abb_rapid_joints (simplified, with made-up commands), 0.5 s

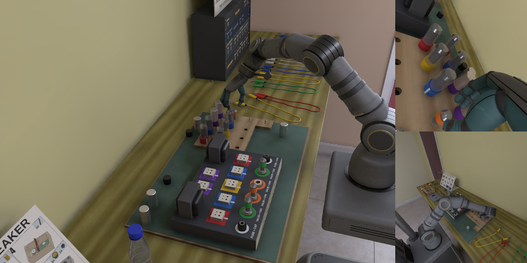R joints 6 40 -39 81 65 72 -102, 529 -176 81, 0 0 -100, 77 64 0, 29, tips 13 19 105, 18 60 105, 4 60 105. Torso joints 460. Base. Camera 194 988 781, 32 -77 -55, -94 -35 -5
MoveAbsJ [6.0,39.9,-39.0,80.8,65.0,71.5,-101.6], v10, fine, tool0;
g_MoveTo 28.6;
Set_thumb [12.6,18.7,104.5];
Set_index [17.5,59.7,105.1];
Set_middle [3.9,60.0,104.8];
Set_torso [460.1];
Set_base [0.0,0.0,0.0];

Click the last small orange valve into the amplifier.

MoveAbsJ [6.5,41.4,-37.5,82.8,66.4,69.1,-104.4], v50, fine, tool0;
g_MoveTo 13.4;
Set_thumb [12.7,27.2,104.5];
Set_index [17.5,52.0,105.2];
Set_middle [3.0,53.2,104.8];
Set_base [-0.1,0.0,0.0];
